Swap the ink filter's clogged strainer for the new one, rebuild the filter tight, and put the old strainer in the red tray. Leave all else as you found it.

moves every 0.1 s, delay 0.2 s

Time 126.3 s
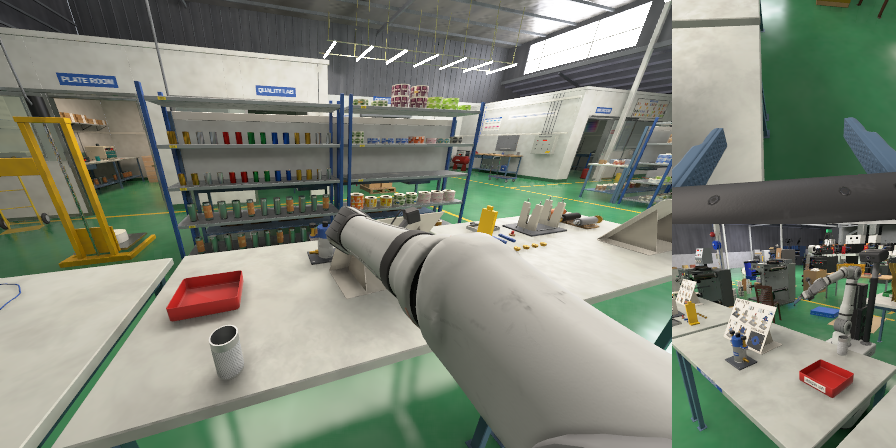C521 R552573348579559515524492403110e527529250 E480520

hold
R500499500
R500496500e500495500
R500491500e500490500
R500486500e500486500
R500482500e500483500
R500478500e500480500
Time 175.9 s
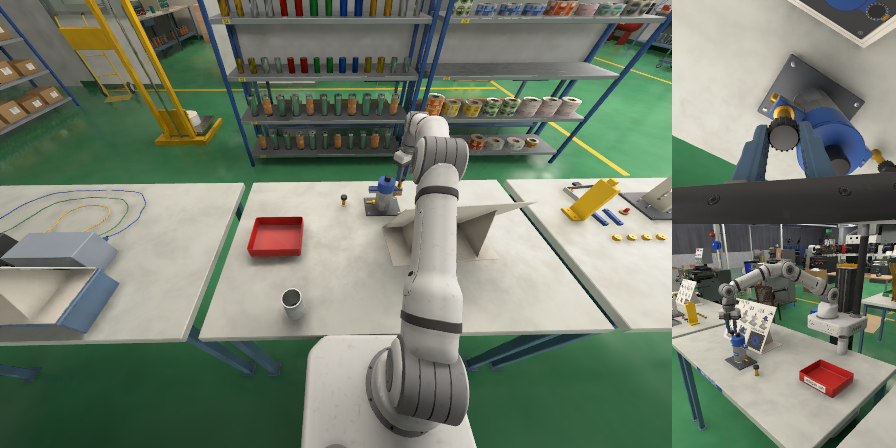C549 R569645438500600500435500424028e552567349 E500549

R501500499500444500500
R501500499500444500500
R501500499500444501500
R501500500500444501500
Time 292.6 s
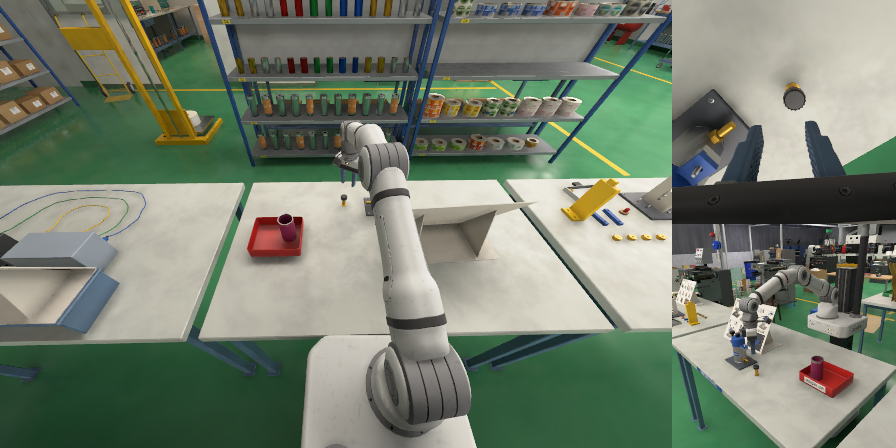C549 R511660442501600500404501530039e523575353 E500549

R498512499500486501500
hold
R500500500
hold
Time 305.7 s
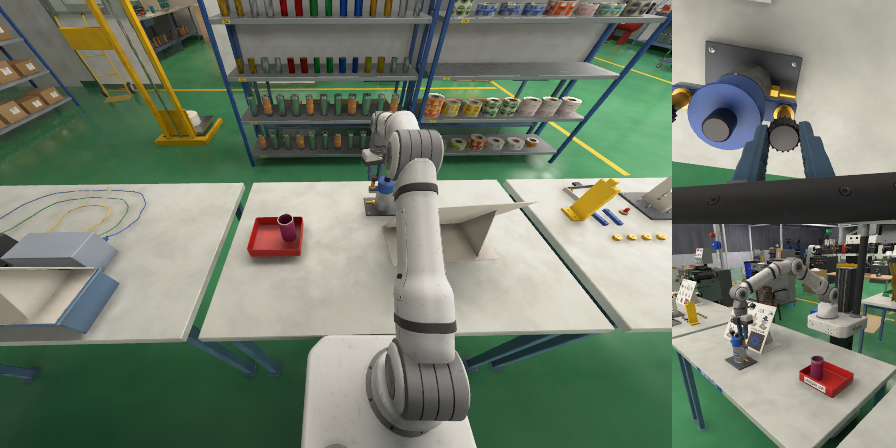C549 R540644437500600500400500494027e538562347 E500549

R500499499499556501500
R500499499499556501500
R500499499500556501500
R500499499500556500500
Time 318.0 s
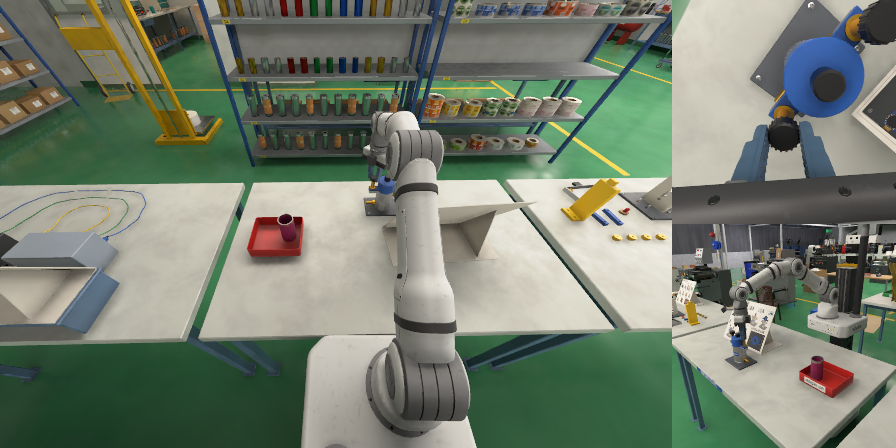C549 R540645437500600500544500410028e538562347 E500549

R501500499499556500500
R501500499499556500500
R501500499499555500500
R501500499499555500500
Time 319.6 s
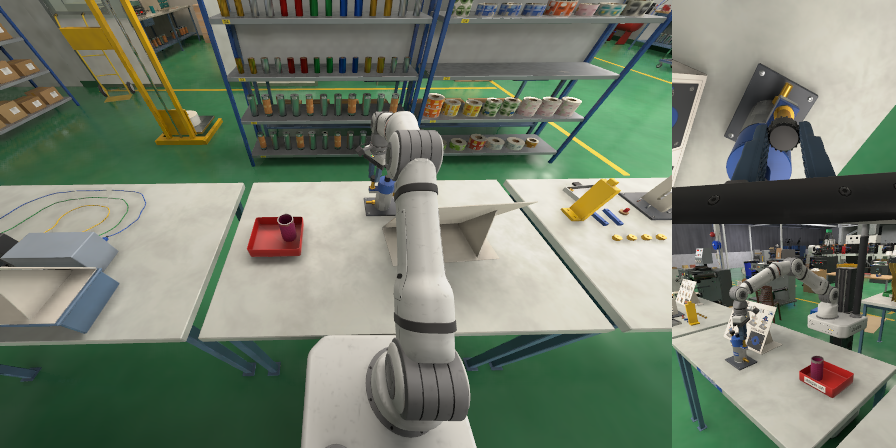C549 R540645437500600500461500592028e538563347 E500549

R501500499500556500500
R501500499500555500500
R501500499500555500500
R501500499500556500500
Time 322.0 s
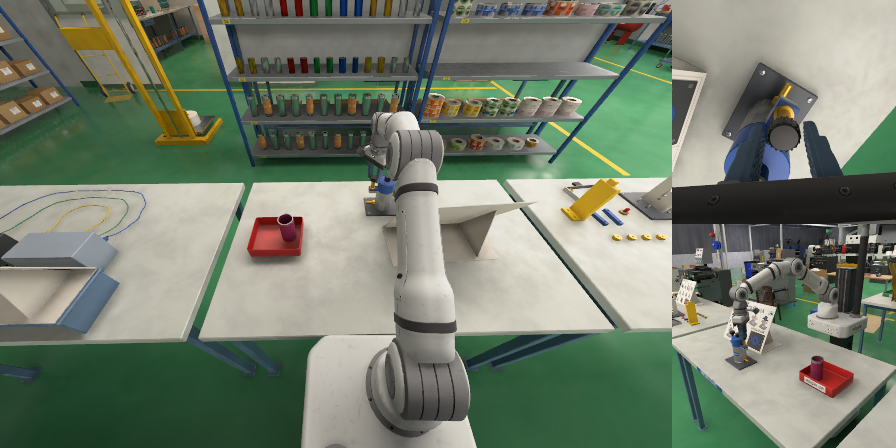C549 R540645437500600500419500558036e538562347 E500549

R500500500500444500500
R500500500500444500500
R500499500501444500500
R500500500501445500500
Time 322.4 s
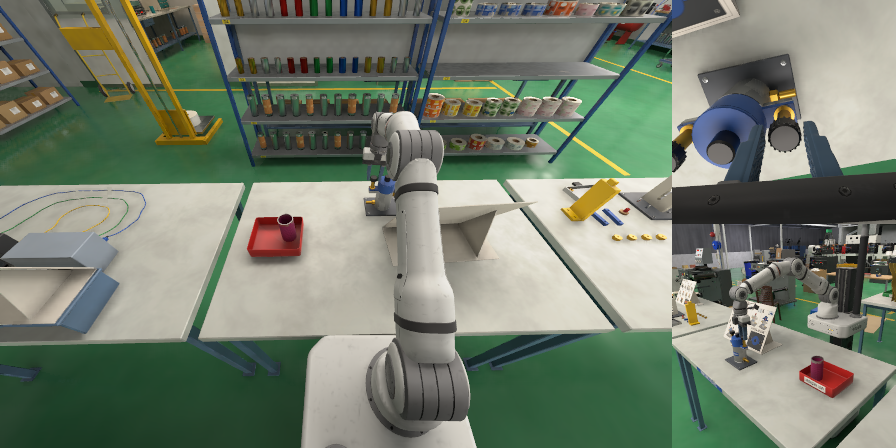C549 R540645437500600500402500480036e538563348 E500549

R500499499500445500500
R500500499500444499500
R500500500501444500500
R500500500501445500500
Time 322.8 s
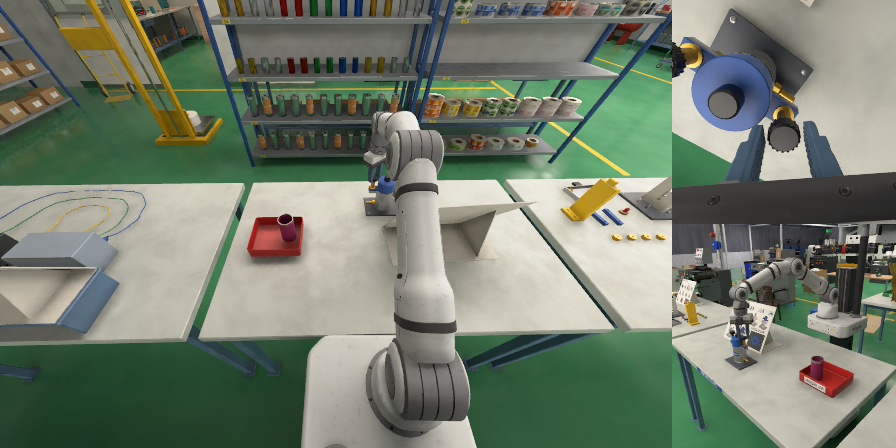C549 R540645437500600500448500414036e538563348 E500549

R501499500500445500500
R500500500500444500500
R500500500501444500500
R500500499501444500500
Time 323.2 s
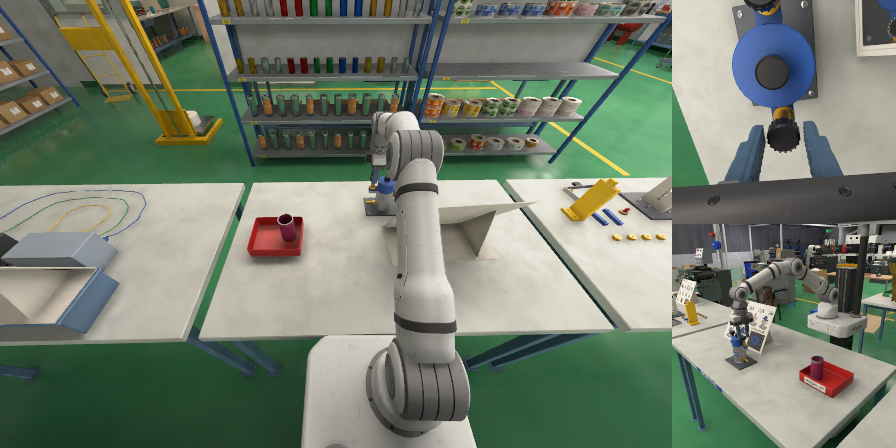C549 R540645437500600500528500404036e538563348 E500549

R500499499500445500500
R500500500500445500500
R500500500501452500465
R500499500501489500500
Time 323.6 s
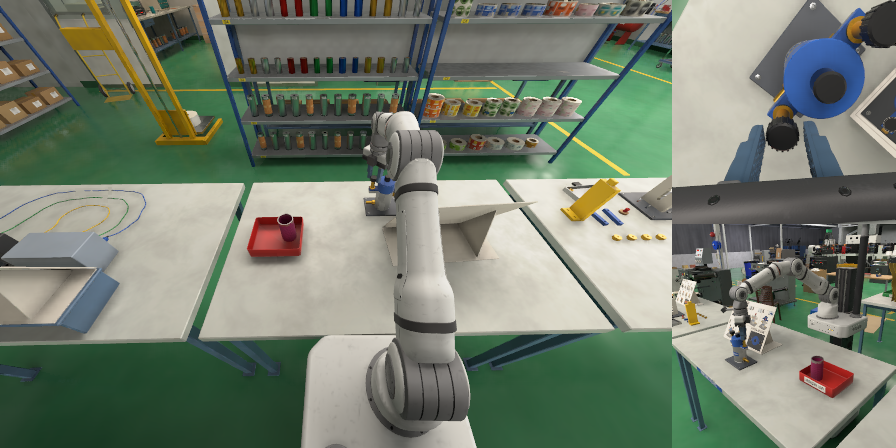C549 R540645437500600500589500454036e538563348 E500549

R500499500500530500500
R500500500499550500500
R501500500499554500500
R501500500500554500500
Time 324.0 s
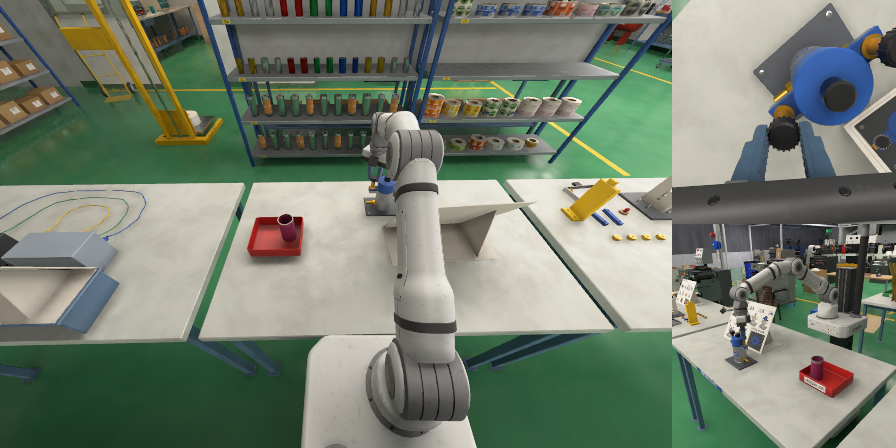C549 R540645437500600500571500429028e538563348 E500549

R501500500499554500500
R501500500499555500500
R501500499499555500500
R501500499499554500500
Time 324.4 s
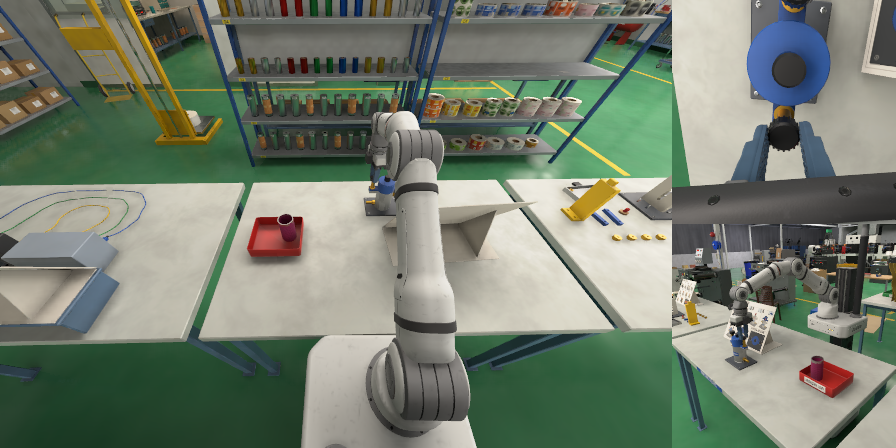C549 R540645437500600501487501401028e538563348 E500549

R501500499499554500500
R501500499499554500500
R501500499499554500500
R501500499499554501500
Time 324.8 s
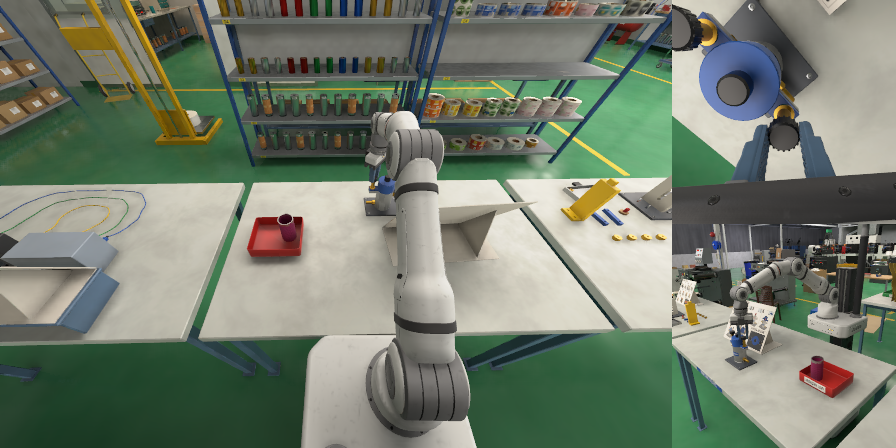C549 R540645437500600501420501440028e538562347 E500549

R501500499499554501500
R501500499499554501500
R501500499499554501500
R501500499499554501500
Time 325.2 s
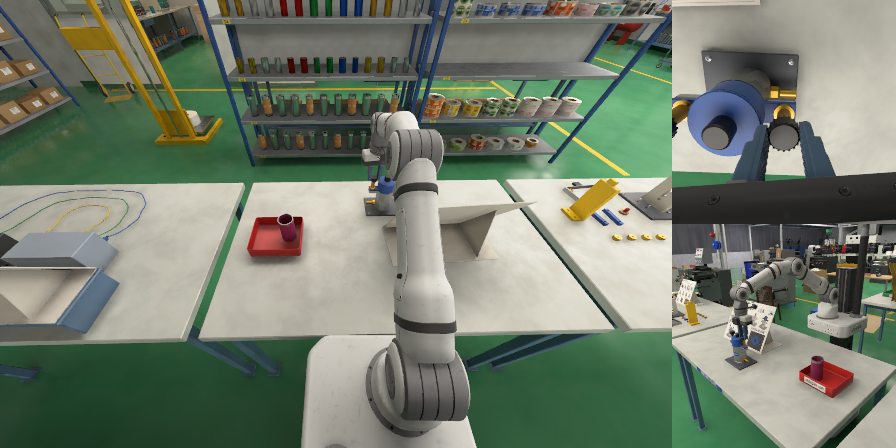C549 R540645437501600501401501516028e538562347 E500549

R500500499499554501500
R500500499500554501500
R500500499500554501500
R500500499500554501500
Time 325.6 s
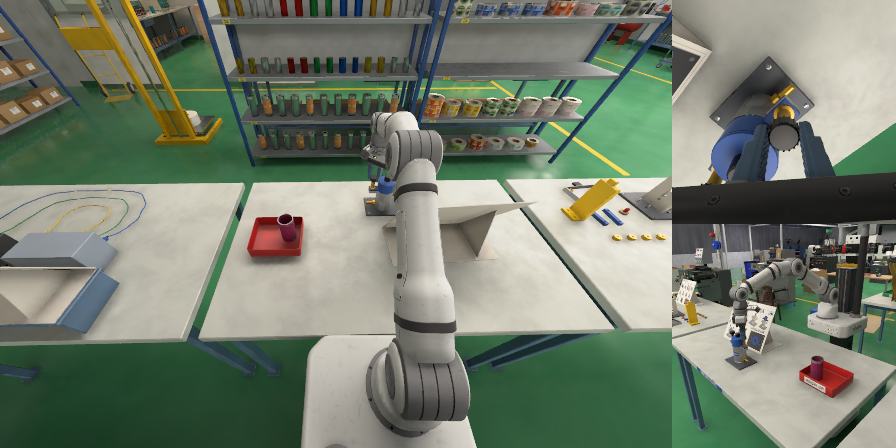C549 R540645437501600500442500582028e537563348 E500549

R500500499500554501500
R500500499500554501500
R500500499500555500500
R500500499500556500500
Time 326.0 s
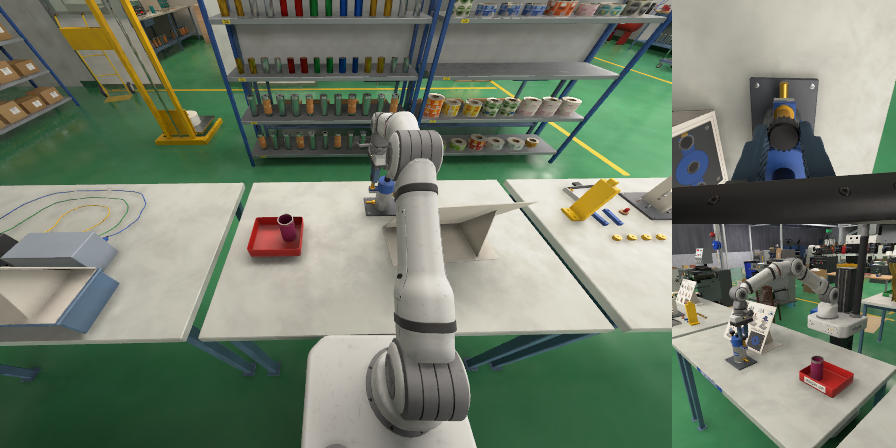C549 R540645437500600500507500600028e538563348 E500549

R500500499500555500500
R500500500499556500500
R500500500499553500500
R500500500500533500500
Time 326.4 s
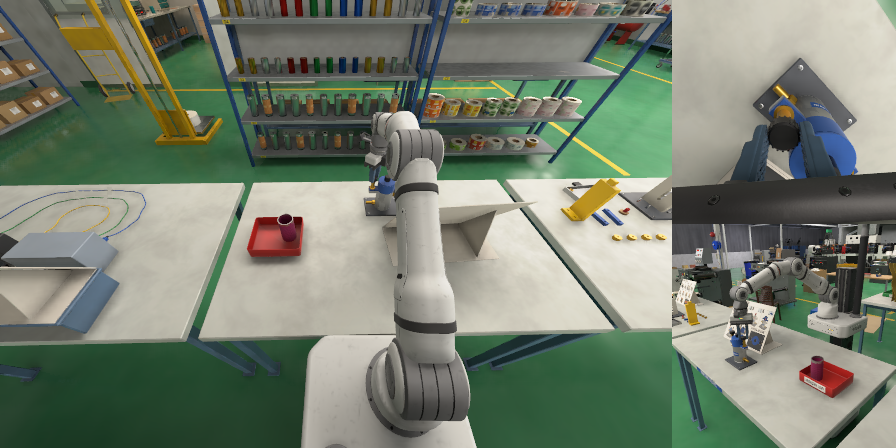C549 R540645437500600500582500557028e538563348 E500549

hold
R500499500500504500500
hold
hold
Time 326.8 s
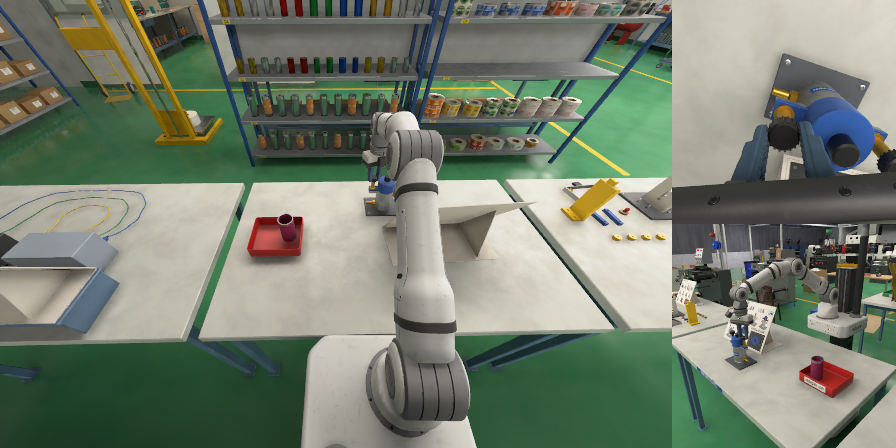C549 R540645437500600500592500540028e538563348 E500549

R500499500500510500500
R500499500500518500500
R501499500500515500500
hold
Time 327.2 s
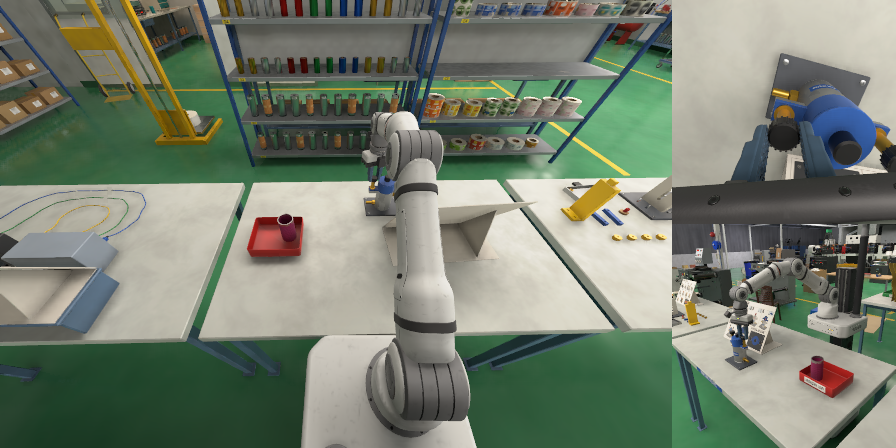C549 R540645437500600500596500528028e538563348 E500549

hold
R501500500500500500514
R501500500500500500512
hold
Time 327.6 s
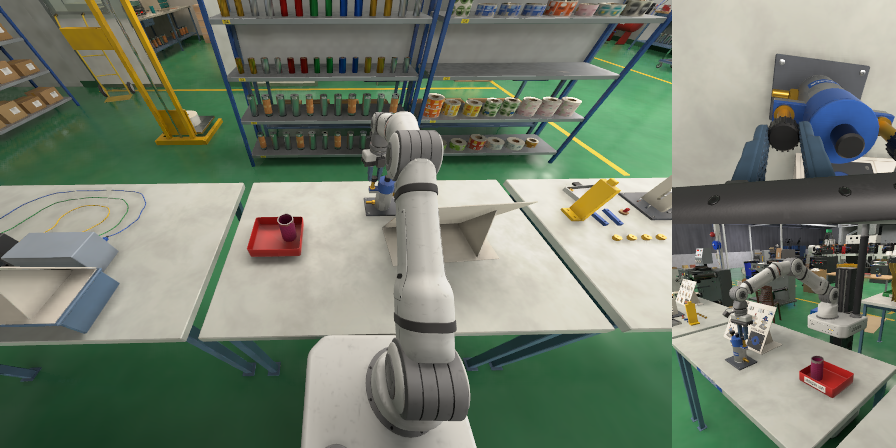C549 R540645437500600500597500523029e538563348 E500549

hold
R499498499
R499489499
R500479499501500500540
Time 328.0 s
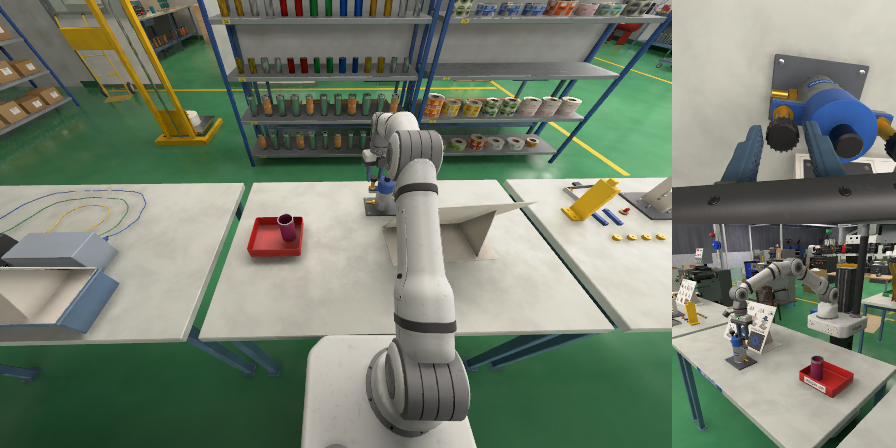C549 R540645437500600500597500523039e538563348 E500549

R500475498506497502540
R499476496511494503540
R499477492514493504540
R498478490515493505540
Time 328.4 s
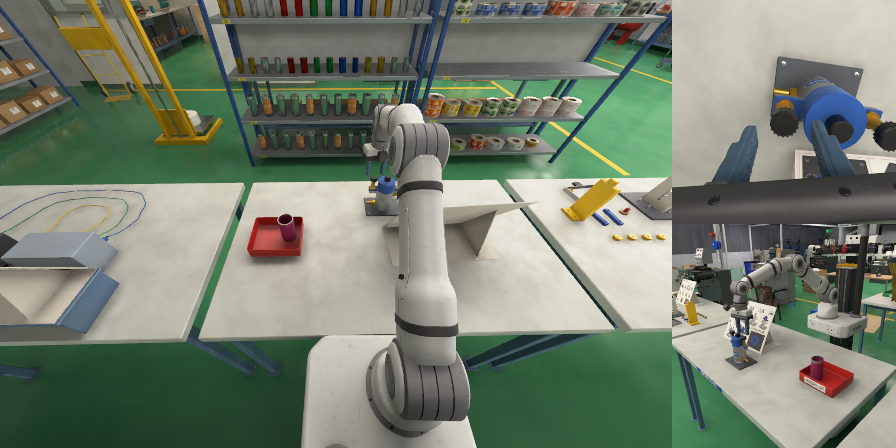C549 R540635436497599511596500528063e538554342 E500549

R499479488514492505540
R498479487514492505534
R498479487514493506500
R498480486514493507500
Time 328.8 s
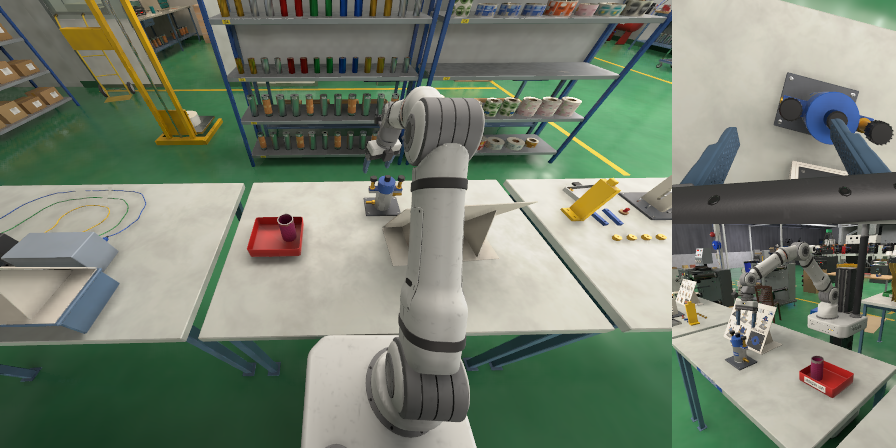C549 R539627432489595528593500538094e540540328 E500549

R498481486513493507500
R498482486512493506500
R498486488510494505500
R499490491507496504500
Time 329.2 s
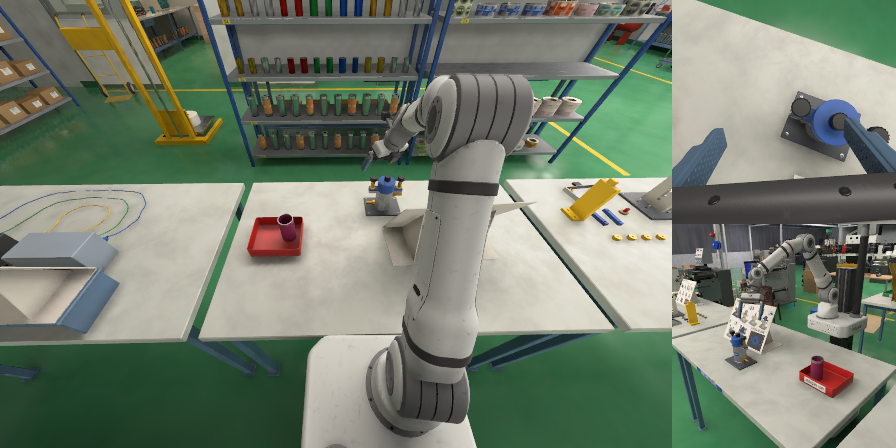C549 R538619426476586545588500547110e542530316 E500549

R500495496504498502500
R500498499
hold
hold
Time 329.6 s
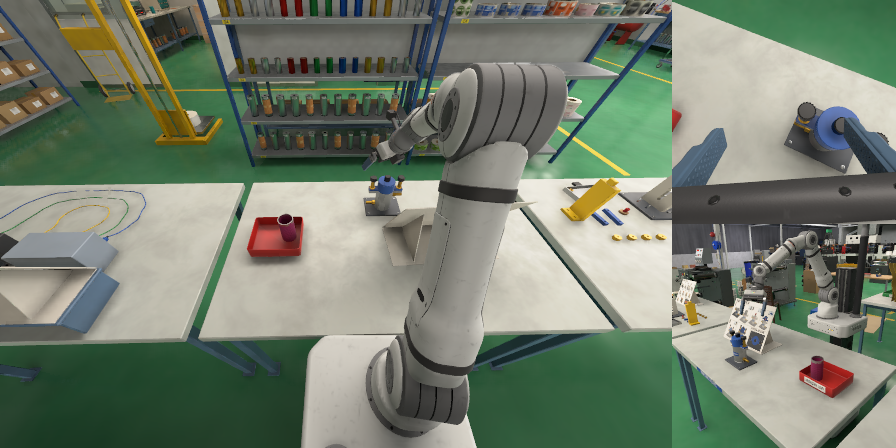C549 R538616423471582550586499551110e543528311 E500549

hold
hold
hold
hold
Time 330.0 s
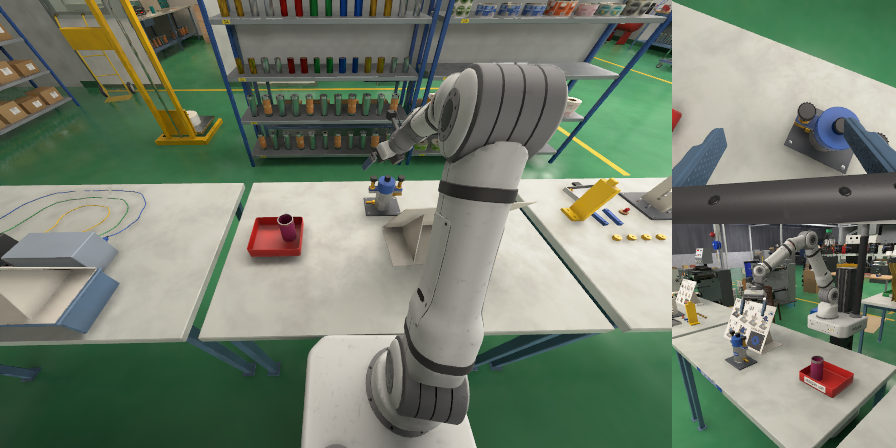C549 R538616423471582550586499551110e543528312 E500549

hold
hold
hold
hold
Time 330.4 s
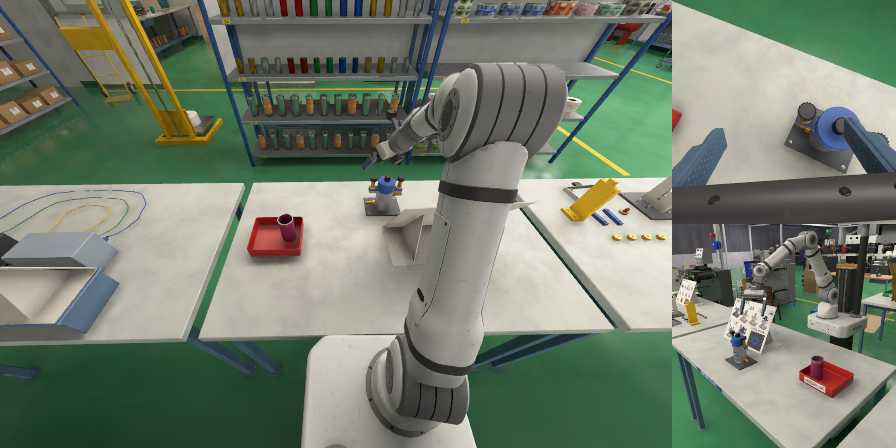C549 R538616423471582550586500551110e543528312 E500549

done
